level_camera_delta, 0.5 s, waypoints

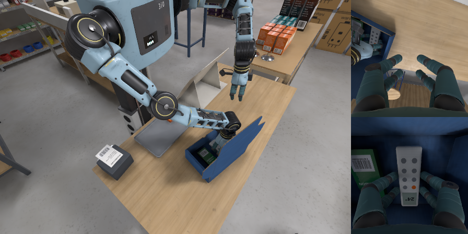R 193 748 438, 0 100 0, 80 0 60, 41, tips 18 -29 130, 19 29 131, -19 29 131, -19 -29 131. L 268 538 611, 9 99 -5, 44 1 90, 28, tips 19 22 131, 19 -22 131, -19 -22 131, -19 22 131. Base. Camera 1566, -4 74 67, 100 6 0

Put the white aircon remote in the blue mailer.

R500478500500501500505t500498500i500503500m500503500r500498500 L499500500501500500499t500499500i500501499m500500500r500500500 B500500500
